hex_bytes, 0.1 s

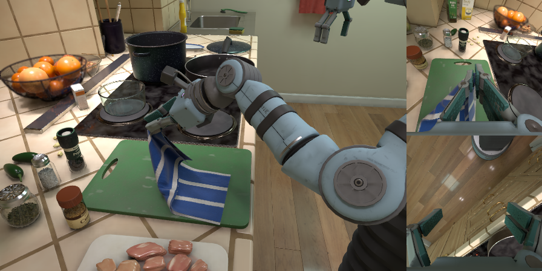R 428 250 954, 0 100 0, -82 0 -58, 120. L -114 309 521, -73 57 37, 30 -22 93, 3. Camera 1376, -1 55 84, 100 2 0

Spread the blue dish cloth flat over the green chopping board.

8008008008008008000007EB7D58EE82281B841F55
